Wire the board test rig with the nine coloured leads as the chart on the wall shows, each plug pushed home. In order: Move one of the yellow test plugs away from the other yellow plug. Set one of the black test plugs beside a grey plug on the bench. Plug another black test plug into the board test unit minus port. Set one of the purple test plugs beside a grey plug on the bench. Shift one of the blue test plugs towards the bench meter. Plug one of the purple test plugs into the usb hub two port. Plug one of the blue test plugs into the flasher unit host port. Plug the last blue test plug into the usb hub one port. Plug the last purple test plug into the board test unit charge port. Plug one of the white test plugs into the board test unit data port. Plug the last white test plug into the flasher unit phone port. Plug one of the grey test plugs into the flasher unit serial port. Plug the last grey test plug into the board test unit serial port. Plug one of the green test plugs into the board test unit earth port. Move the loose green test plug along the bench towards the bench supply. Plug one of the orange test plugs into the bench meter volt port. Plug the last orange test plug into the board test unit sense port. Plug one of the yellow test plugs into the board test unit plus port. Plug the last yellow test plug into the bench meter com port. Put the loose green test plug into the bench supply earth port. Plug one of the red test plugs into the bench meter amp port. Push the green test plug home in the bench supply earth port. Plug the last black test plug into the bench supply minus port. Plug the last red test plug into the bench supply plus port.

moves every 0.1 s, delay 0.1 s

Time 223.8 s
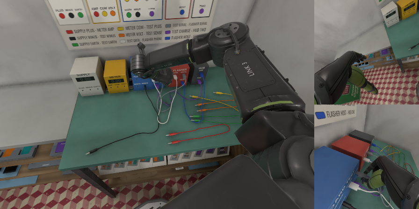C550 R505621393494591542598497521004t517531624i516557626m507545563r490543555l478541551e547548341 L391579257500600500550500413096t515512623i521394624m504394625r487393622l472396602e384553165 E471549

R500499503
Rt502523492i504477490
Rt503527490i505473487
Rt504530488i506470485
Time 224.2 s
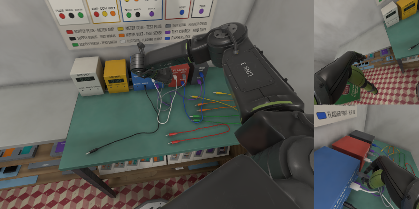C550 R505621394494591542598497520004t516532624i517557626m507545563r490543555l478541551e546548341 L391579257500600500550500413096t515512623i521394624m504394625r487393622l472396602e383553166 E471550

Rt504533485i506466481
R500499501500500501500t506538481i508462477
R500499502500502502500
R499499504500503504500
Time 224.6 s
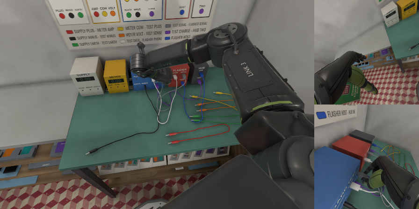C550 R505621394494591542598498520003t516533624i516557626m507545563r490543555l478541551e546548341 L391579257500600500550500413096t515512623i521394624m504394625r487393622l472396602e383553166 E471549

R499498505
R499499505500501501500
R498499505
R497498506
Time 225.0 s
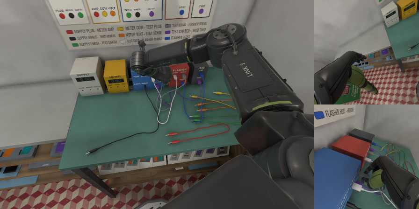C550 R504621395493591541599500517003t515533624i516557626m507545563r490543555l478541551e546549341 L391579257500600500550500413096t515512623i521394624m504394625r487393622l472396602e383553166 E471549

R497498508
R498499508
R498499508
R498500508
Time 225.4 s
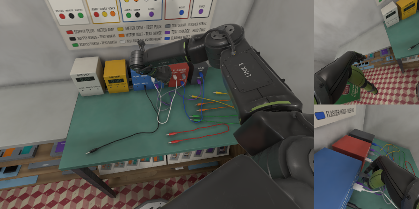C550 R504621397493591541599500517003t514534624i516558626m507545563r490543555l478541551e544549342 L391579258500600500550500413096t515512623i521394624m504394625r487393622l472396602e383553166 E471550

Rt509536483
R498501507
hold
R498501505
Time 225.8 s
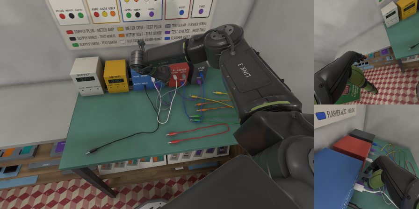C550 R504621397493591541599500517003t515534624i516558626m507545563r490543555l478541551e544549341 L391579258500600500550500413096t515512623i521394624m504394625r487393622l472396602e383553166 E471550

hold
R498499504
R500499503
R502500500
R502500499
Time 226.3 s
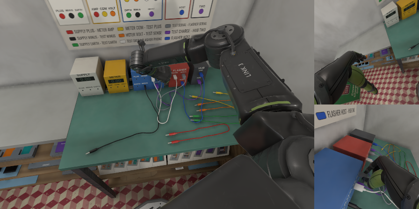C550 R504621397493591541599500517003t515534624i516558626m507545563r490543555l478541551e545549341 L391579257500600500550500413096t515512623i521394624m504394625r487393622l472396602e383553166 E471550

R502499499
R501499500
R501499502
Rt507533485i508464479
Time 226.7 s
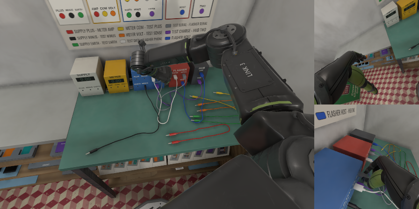C550 R505621396492591542599500517003t516533624i516557626m507545563r490543555l478541551e546549341 L391579257500600500550500413096t515512623i521394624m504394625r487393622l472396602e384553166 E471549

Rt507536482i509461476
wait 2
Rt504520493i504478491
Rt501500500i500499500
Rt500498500i500502500
Rt500496500i499504500
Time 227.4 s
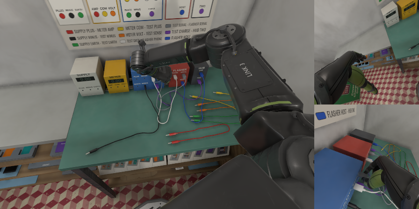C550 R505621397492591542599500517004t515532624i516558626m507545563r490543555l478541551e546549341 L391579257500600500550500413096t515512623i521394624m504394625r487393622l472396602e383553166 E471550

R501500501t500493500i499509499m500500502r500499502l500500501
Rt500493500i499510499m500498506r500498506l501497503
Rt500497500i499506499m500499504r500499504l501498505
Rt500501500i500501500m499499507r500497504l501499503
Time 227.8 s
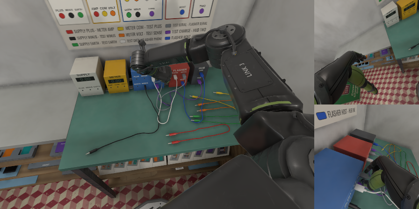C550 R505621397492591542599500517015t515526624i515566625m507545565r490542557l478541552e546549340 L391579257500600500550500413096t515512623i521394624m504394625r487393622l472396602e384553165 E471549

R502495495r500499505l501500502
R503490487m500500505l500501503
R507485476
R513481466498500500500m500500502r500500502l500500503
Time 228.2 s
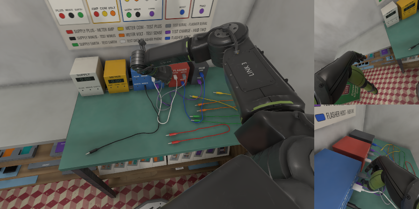C550 R505619394492591542599500517014t515526624i515568625m506543571r490540564l479539556e547547340 L391579257500600500550500413096t515512623i521394624m504394625r487393622l472396602e384553165 E471550

R520481458496500500500m500500502
R526484454495501499500
R530486453494501499500
R531487453494501499500l500500501e532491491
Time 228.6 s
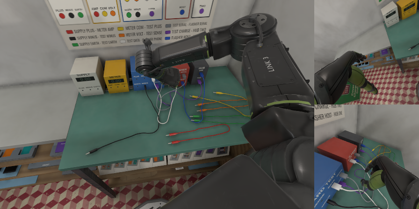C550 R513612377493592538599501517014t515526624i515567625m507543574r490540566l478539559e560542339 L391579257500600500550500413096t515512623i521394624m504394625r487393622l472396602e384553165 E471549

R531487453493501499500e531491489
R530487453493501499500e529490488
R530487452493501498500e527488487
R531487452493501498500e527491486
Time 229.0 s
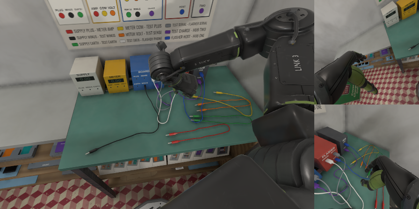C550 R526606356494595530599501516014t515526624i515567625m507543574r490540566l478539560e575538334 L391579257500600500550500413096t515512623i521394624m504394625r487393622l472396602e383553165 E471550

R527489458494501499500
R520492469496500499500
R512495482497500499500
R505498493
